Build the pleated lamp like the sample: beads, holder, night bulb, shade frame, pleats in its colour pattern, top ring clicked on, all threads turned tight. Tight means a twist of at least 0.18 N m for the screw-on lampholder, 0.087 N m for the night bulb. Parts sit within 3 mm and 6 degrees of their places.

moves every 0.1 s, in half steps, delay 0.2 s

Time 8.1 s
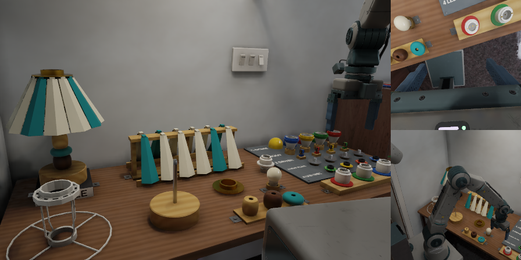C515 R602545421500600500598501521110e589425359

hold
B505500500
B519500500
B534500500
B543500501
B540500501
B526500501
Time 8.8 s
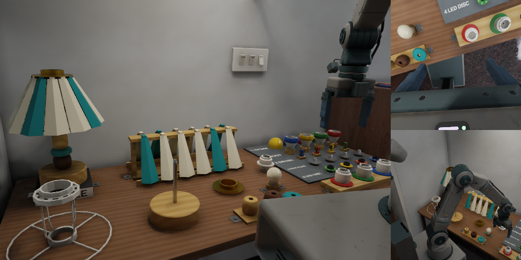C515 R600545432500600500598501521110e587425370

hold
hold
hold
hold
hold
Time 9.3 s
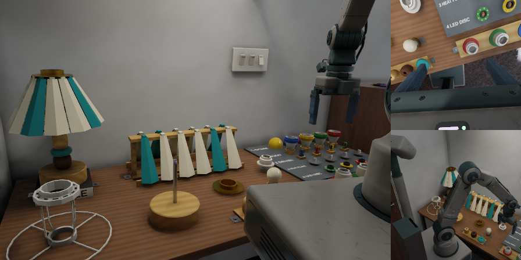C515 R598545438500600500598500521110e586425376

hold
hold
hold
R487504492499498503460
R471510478499494506500
R444520460498490511500
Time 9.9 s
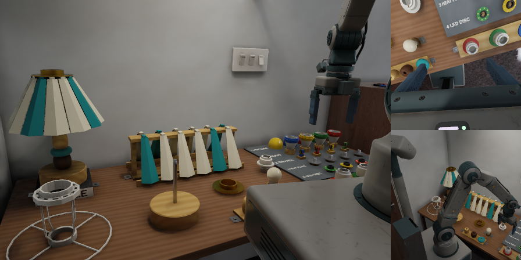C515 R597545437499600500598501521110e586425376

R424528448497486514500
R410534438499484517500
R405536434498484518500
R407536433499484520500
R408534434499484520500
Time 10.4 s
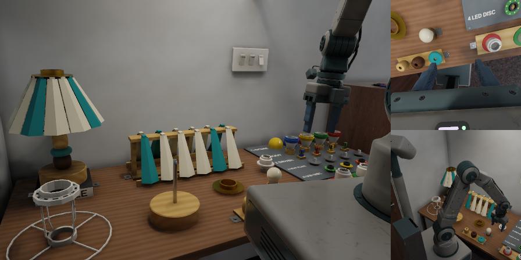C515 R579552424487599497594513532070e585423373

R418530442499484517500
R431524450500486514500
R451518466499492510500
R468510478500496507500
R486504490
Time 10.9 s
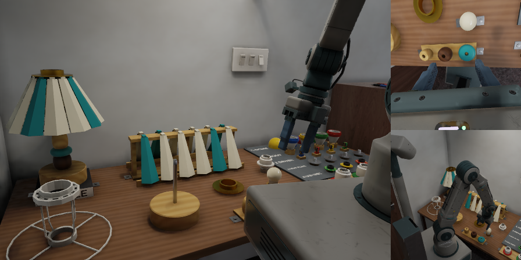C515 R561559411475597495587524543070e585424375

hold
R500500500
hold
hold
R495506496499500496493
R489512491502500489500
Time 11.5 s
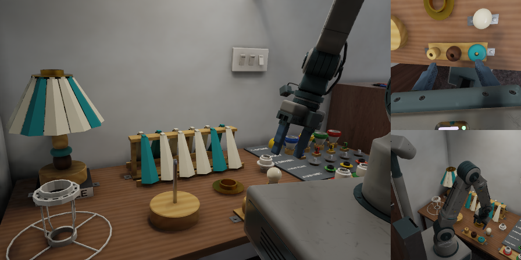C515 R558560409473596495586526544070e585424375

R475524481504500478500
R468536473507502471500
R468544473506502469500e404516514
R475548481505502475500e404524519
R486548490503502483500e421530526
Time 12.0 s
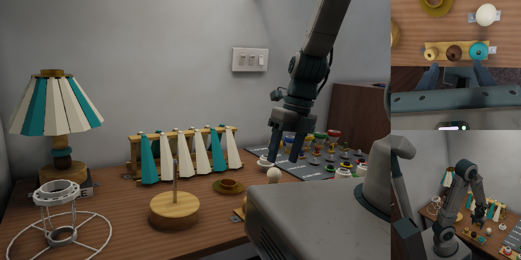C515 R552567405491600498590509544063e570426377

R493550493503500491500
R498540497
R500528500
hold
R500504500
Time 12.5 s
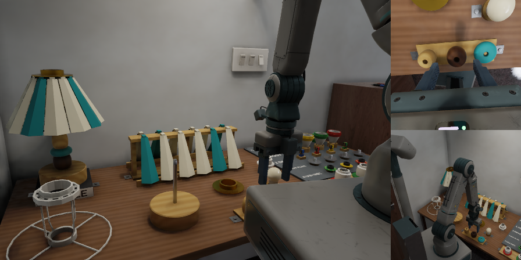C515 R550577403500600500590500543063e558433384

hold
hold
R502510499499500498500
R503522498
R503532501
R503536501
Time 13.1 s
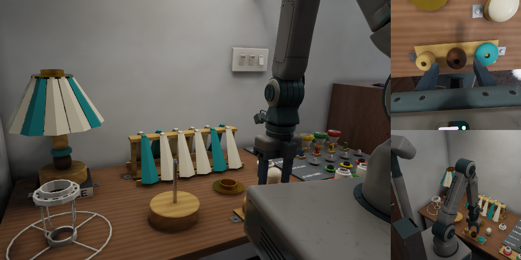C515 R551580403500600500590500543063e556435387

R502530499
R501520497
R499508498
R500504500
hold
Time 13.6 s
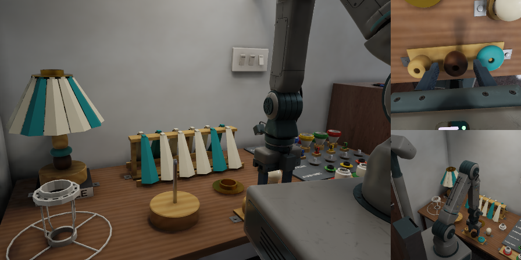C515 R551586403500600500590500543063e555440393

R500500500500502500479
hold
R500498500500500500500
hold
R500492500
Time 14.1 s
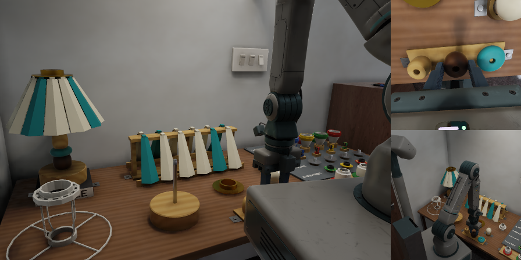C515 R551586403500600500590500543044e555440393

R500480500500500500497
R499460498
R494442499
R479432497
R458428495
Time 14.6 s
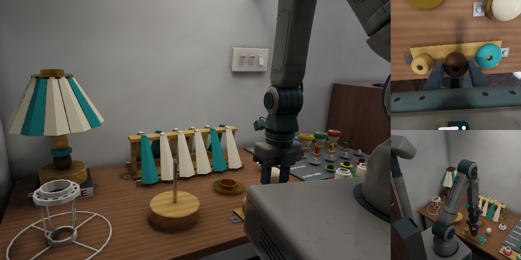C515 R550579403500600500590500543044e556434386

R436428490
R425428488
R416430486
R412432487
R407436488
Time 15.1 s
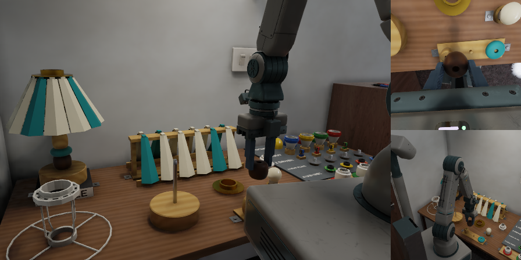C515 R535561400500600500590500543044e554424365

R405442487
R407456488
R415472488
R433486490
R455494494
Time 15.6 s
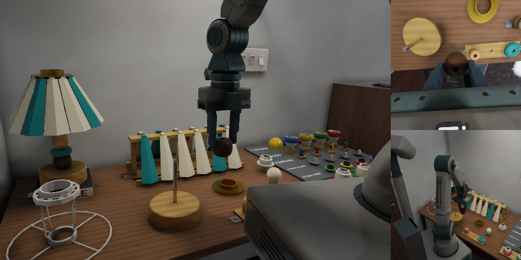C515 R512548397501600500590499543044e551422356

R476498497
R492500498501500502500
hold
hold
hold
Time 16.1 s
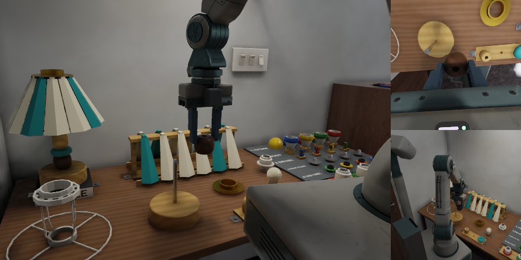C515 R506547396500600500590500543044e549423355

R482498498
R462496494
R437494489498500501500
R426496487
R436504490
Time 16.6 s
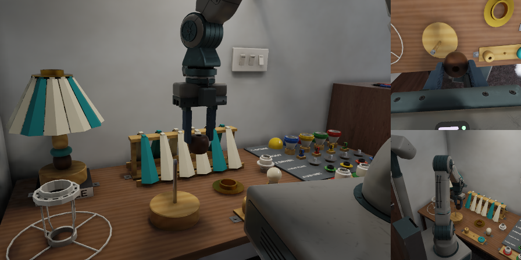C515 R499547395500600500590500543044e546424356

R457514493
R479520497
R492522498
R500524500
R502528499
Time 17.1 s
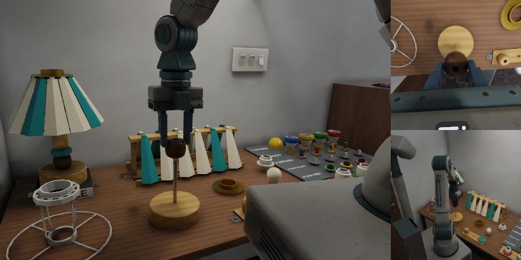C515 R489551393500600499590500543044e538428357

R500546500
R500566500
R501578502
R500580500
R502576499
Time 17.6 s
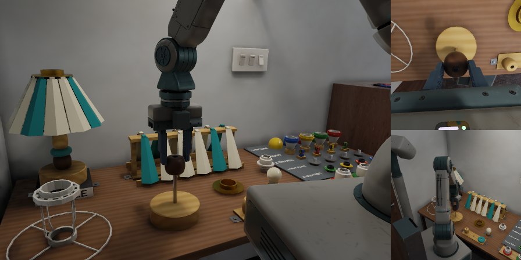C515 R489563393500600499590500543044e531434362

R502566499
R500546500
R500528500
R500512500
hold
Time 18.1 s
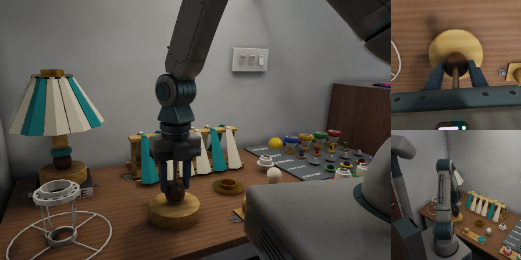C515 R489578393500600499590501543044e523442367

hold
R500500500500500500519
R500500500
hold
hold
R500496500
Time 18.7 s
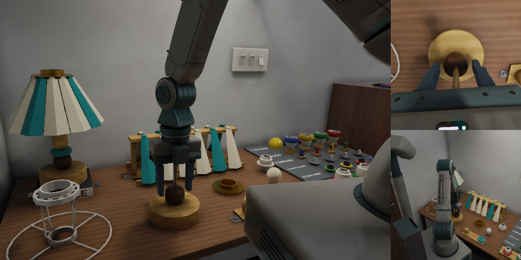C515 R489578393500600499590501543063e523442368

R500484500
R500466500
R502438499
R502412499500500500508
R506402501
R511408502
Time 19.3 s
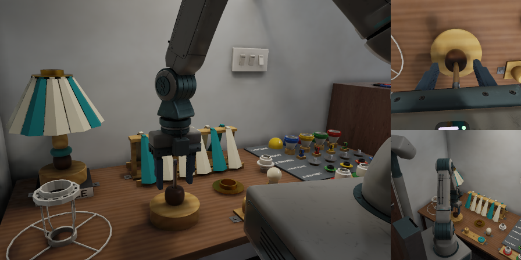C515 R489570393500600499590501543063e529436363

R526434507
R543462510
R570486515
R591500521
R605508524
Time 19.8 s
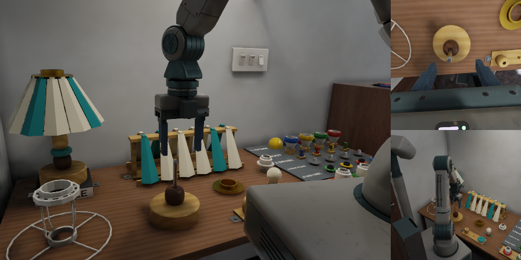C515 R496552394500600500590501543071e542427358

R609514526
R609518526
R609522523
R607528522
R607532522
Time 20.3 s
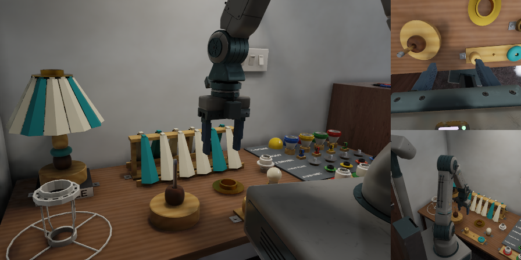C515 R524556401499600499590501543071e553424362

R605538524
R602544523
R598548521501500497500
R595550520
R584546518
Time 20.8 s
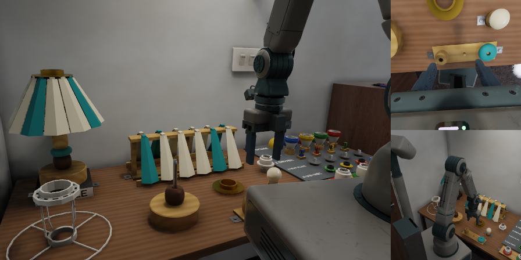C515 R548565406499600499590501543071e561426375

R570546515
R548550511
R529554507
R512546504
R504532502
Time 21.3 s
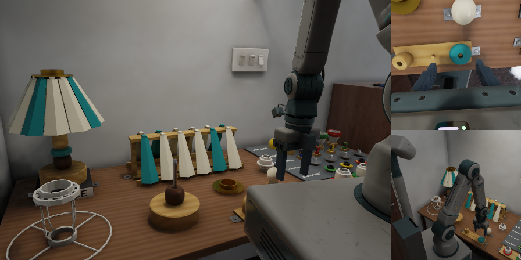C515 R565577410500600500590500543071e569434391

R500516500
hold
hold
hold
R502512499
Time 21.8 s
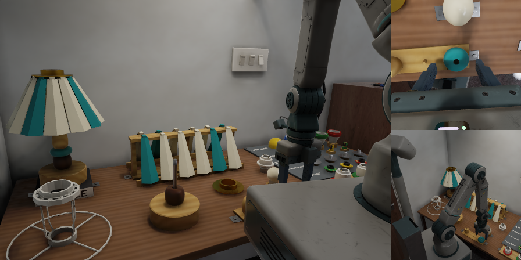C515 R566583410500600500590500543071e569438395

R502524499
R502536499
R500538500
R500532500
R501522502
hold
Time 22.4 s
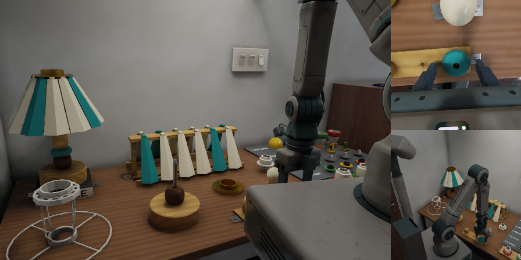C515 R566591410500600500590500543071e568445402

hold
R500500500
R500500500500500500481
hold
hold
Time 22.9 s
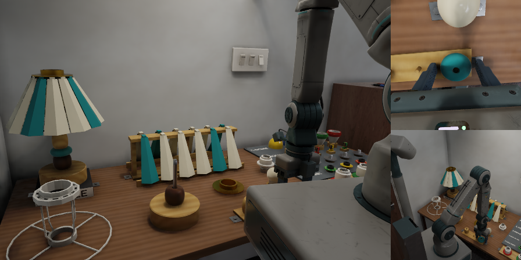C515 R567592410500600500590500543071e568446403

hold
R500492500
R500478500
R496458498
R491442497
R475434495
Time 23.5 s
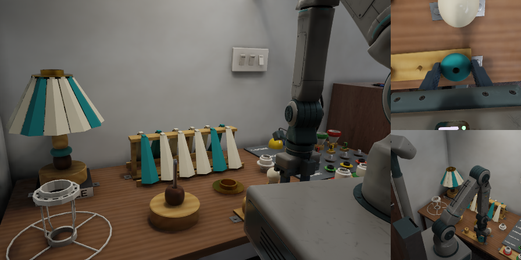C515 R567589410500600500590500543055e568442400

R453436491
R430440485
R413440481
R405438480
R402438479
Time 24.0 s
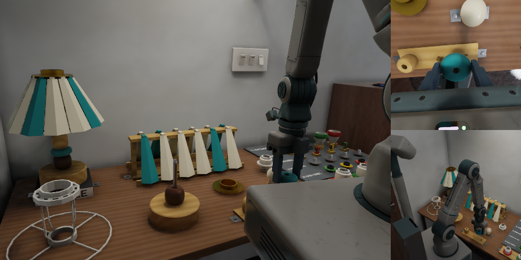C515 R556574408500600500590500543055e560430381

R399442479
R396448478
R393452478
R392458476
R390462475499500503500
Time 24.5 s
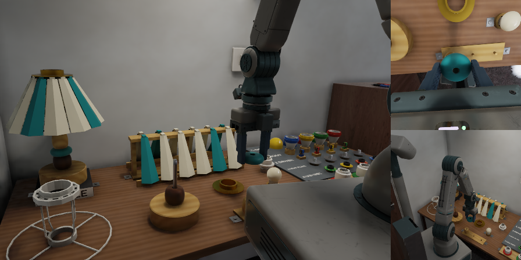C515 R530559402501600500590499543055e552424363

R390468475
R393472478e462508475
R402478479
R416488482
R434504484
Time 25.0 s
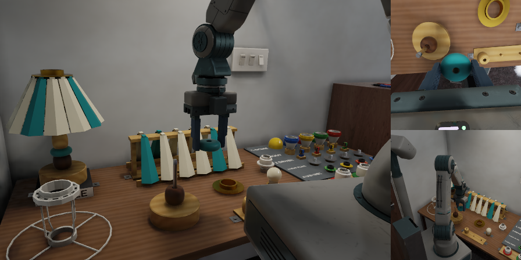C515 R503551396500600500590500543055e544425356

R452516489
R467520493
R482516498
R494508499
hold
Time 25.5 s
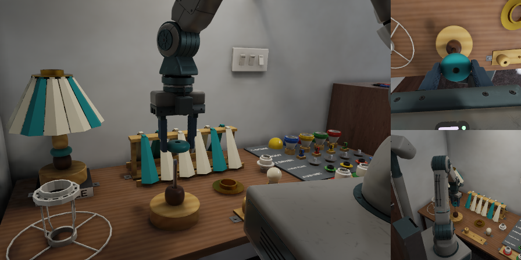C515 R490553393500600499590500543055e536429357

hold
hold
R500508500
R502518499
R502522499
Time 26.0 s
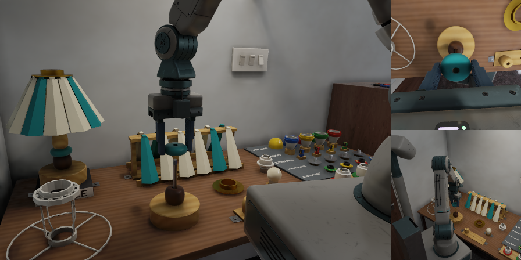C515 R489554393500600499590501543055e536429357

R500520500
R500522500
R502528499
R501544502
R501560502
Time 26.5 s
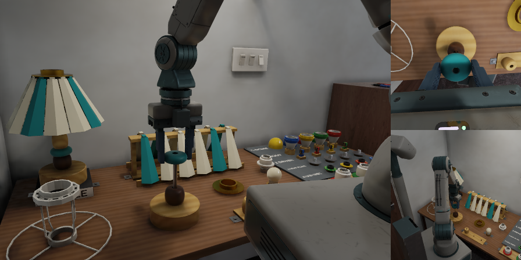C515 R489560393500600499590500543055e532432359

R500564500
R499554498
R502536499
R503522501
R500510500
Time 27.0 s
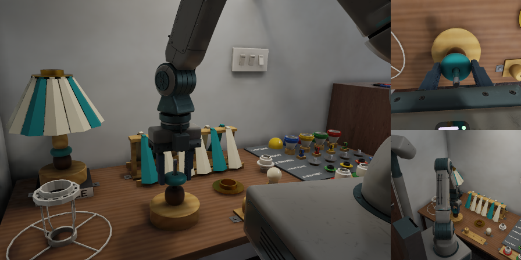C515 R489574393500600499590500543055e525439364

hold
hold
hold
R500498500500500500516
hold
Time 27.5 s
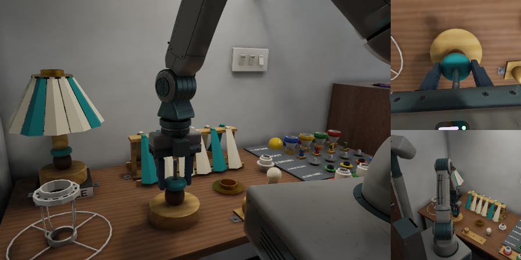C515 R489574393500600499590501543055e524440365

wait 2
R503498501
R503484501
R500464500
R500432500
R503410501500500500485
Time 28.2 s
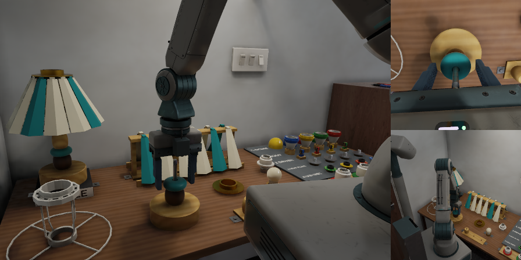C515 R489572393500600499590501543071e526438364

R513410501
R526430499
R553462503
R578488505
R601512507
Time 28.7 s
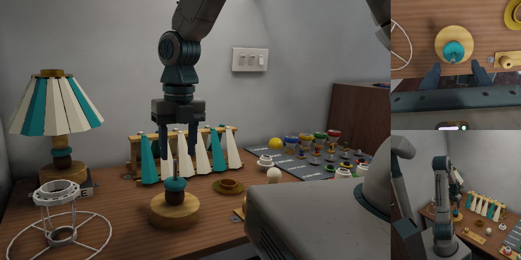C515 R494553393500600500590501543056e539428357

R610526506
R612540505
R607548505
R597558505
R583564505502500499500
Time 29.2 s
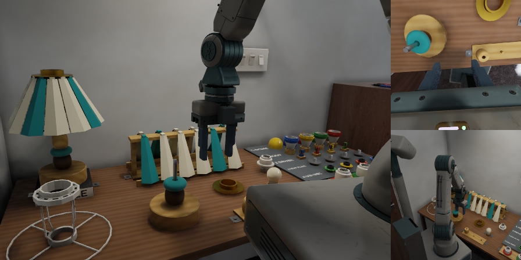C515 R518559394499600499590501543056e548425361

R560568503
R537566502
R517552501
R507536500
R502518499
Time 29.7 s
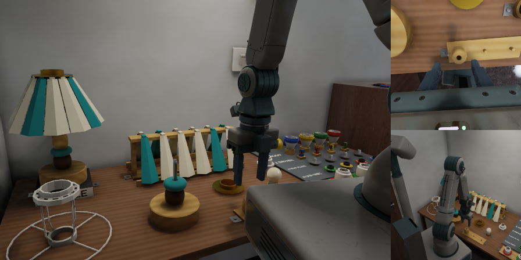C515 R534575395500600500590500543056e546432376

R500506500
hold
hold
hold
R502514499
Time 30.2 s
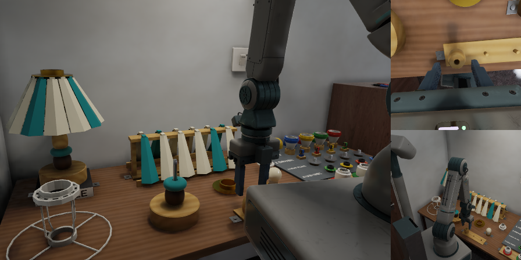C515 R535578395500600500590500543056e545434378

R503530498
R504544499
R503548501
R500540500
R500528500
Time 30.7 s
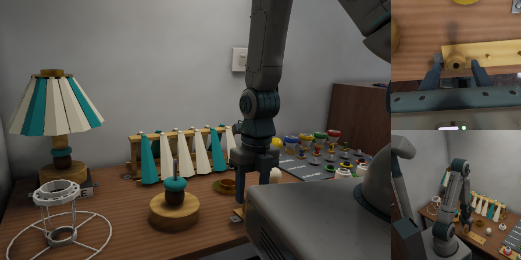C515 R535587395500600500590500543056e542440386

R500512500
hold
hold
R500500500500500500481
hold
hold
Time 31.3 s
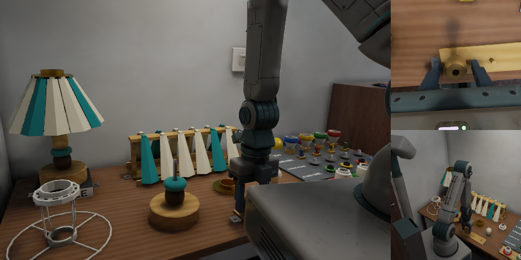C515 R535589395500600500590500543056e541443389

hold
R500498500
R500486500
R500470500
R496450501
R490438499
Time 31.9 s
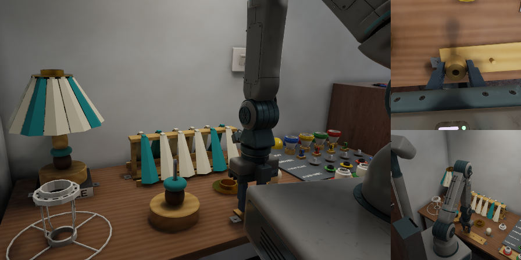C515 R535588395500600500590500543039e542441386

R474430498
R457430497
R440426497
R431422498
R424420498
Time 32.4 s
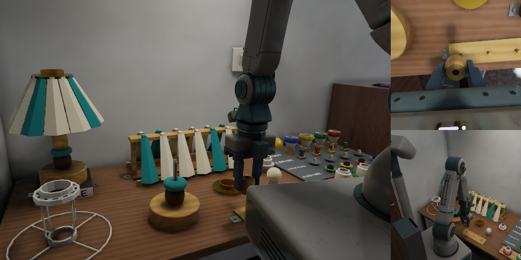C515 R527570395500600500590500543039e545429369

R420424496
R413434496
R410442495
R413454496
R418466497
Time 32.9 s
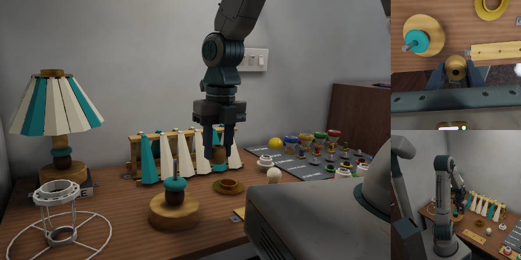C515 R509553394500600500590500543039e546424355

R433488497
R446506498
R463516498
R476516500
R490510499
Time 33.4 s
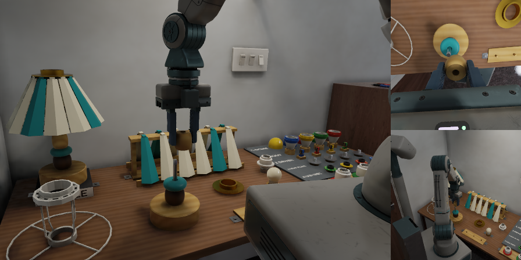C515 R491549393500600500590500543039e539427355

hold
hold
R501500502
hold
hold
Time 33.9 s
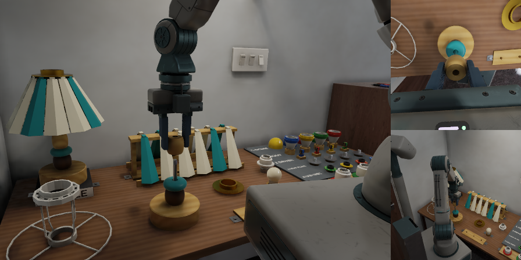C515 R489550393500600500590500543039e537428355

hold
hold
R500510500
R500518500
R502524499
R500522500498500501500
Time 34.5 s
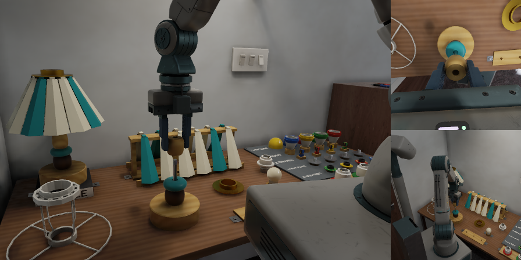C515 R489552393500600500590500543039e536429356

R502528499
R500534500
R502546499
R500550500
R500542500
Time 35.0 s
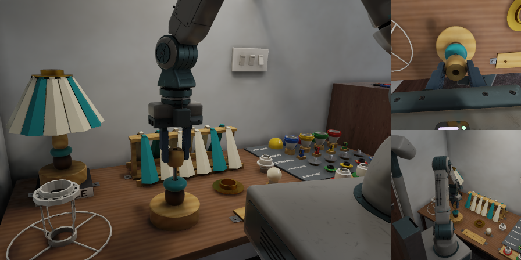C515 R489560393500600499590501543039e532432359

R500526500
R500512500
hold
hold
hold
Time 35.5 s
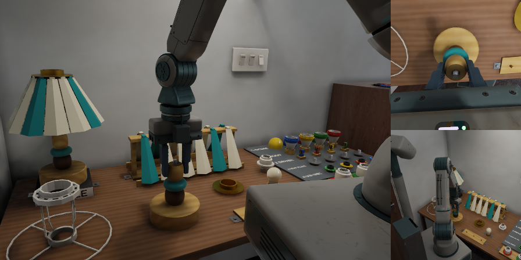C515 R489567393500600499590501543039e528436362

hold
hold
R502498499
R501498497
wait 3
R500500500500500500517
hold
hold
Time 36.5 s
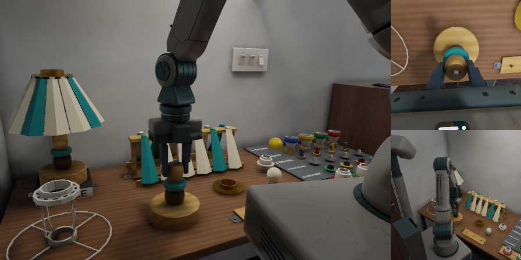C515 R489567392500600499590501543039e529435362

hold
R501490502e499496488
R501474502e509488482
R503452501500500500505e525476481
R509432506
